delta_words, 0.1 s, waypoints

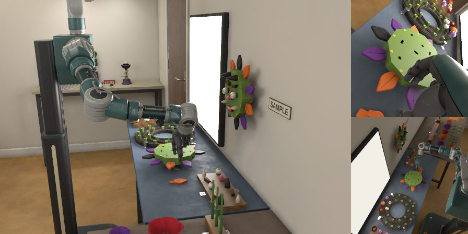R 8 520 1232, -1 100 0, -19 0 98, 48, tips 15 15 124, 24 78 125, 6 78 126, -10 40 66, -21 39 60. Base. Camera 626, 0 28 96, 100 1 0

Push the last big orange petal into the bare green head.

R right 2 down 52 near 42 tipaway 0 open 1t500500500i500500500r500500500l500500500 B500500499
